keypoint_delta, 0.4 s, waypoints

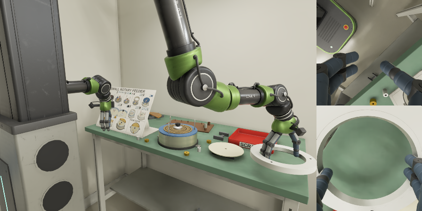R 459 328 660, -2 100 -1, -99 -2 -16, 115, tips 0 -69 147, 12 64 149, -12 64 149. L -269 306 946, 0 100 0, 0 0 100, 34, tips 0 26 145, 12 -25 147, -12 -25 147. Base. Camera 409, 0 20 98, 100 1 0

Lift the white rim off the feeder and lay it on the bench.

R499552501511499502490501498t500460474i500533484m500533484 L499500500499500505501500496t500501500i500500500m500500500 B500500500
